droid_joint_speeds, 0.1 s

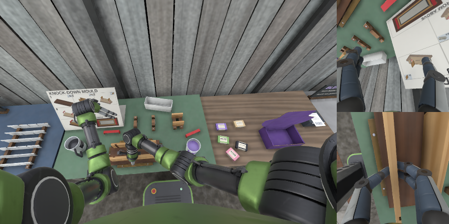R joints -52 22 52 33 -92 44, 333 208 889, 7 17 -98, 100 1 7, 7, tips 0 -12 144, 12 13 146, -12 13 146. L joints 20 7 100 -2 -60 -141, 597 362 1067, 32 -27 -91, 64 76 0, 126, tips 0 75 145, 12 -74 147, -12 -74 147. Torso joints 834. Base. Camera 102 -3 1824, 51 -3 -86, -7 -100 0

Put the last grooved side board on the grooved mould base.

[0.00, 0.01, -0.02, 0.00, 0.00, 0.00, 1.00, 0.000, 0.000, 0.000, 0.000, 0.000, 0.000, 0.000, 0.000, 0.000, 0.00, 0.01, -0.01, 0.00, 0.00, 0.00, 0.00, 0.000, 0.000, 0.000, 0.000, 0.000, 0.000, 0.000, 0.000, 0.000, 0.000, 0.000, 0.000, 0.00]
